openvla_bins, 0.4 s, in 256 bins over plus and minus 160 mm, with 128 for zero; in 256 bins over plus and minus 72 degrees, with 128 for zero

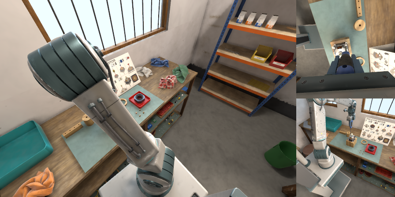R -299 -16 671, 0 69 72, -66 -55 52, 31. Base. Camera 781, 0 -68 -73

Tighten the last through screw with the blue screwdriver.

130 128 128 128 73 69 49 128 128 128
